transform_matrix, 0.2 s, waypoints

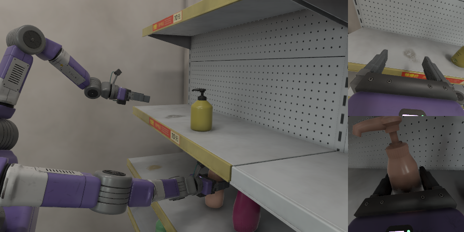R 790 71 98, 94 31 -15, 32 -95 0, 71. L 573 381 398, 98 0 -21, 0 -100 0, 94. Camera 256 -774 534, 37 91 -18, 93 -37 1
right matrix: 0.140 0.316 0.938 0.790 0.045 -0.949 0.313 0.071 0.989 -0.002 -0.147 0.098; gripper: 0.071
left matrix: 0.208 -0.004 0.978 0.573 -0.001 -1.000 -0.004 0.381 0.978 0.000 -0.208 0.398; gripper: 0.094

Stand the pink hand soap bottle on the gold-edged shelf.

right matrix: 0.137 0.315 0.939 0.790 0.046 -0.949 0.311 0.070 0.989 0.000 -0.145 0.107; gripper: 0.065
left matrix: 0.207 -0.004 0.978 0.572 -0.001 -1.000 -0.004 0.381 0.978 0.000 -0.207 0.399
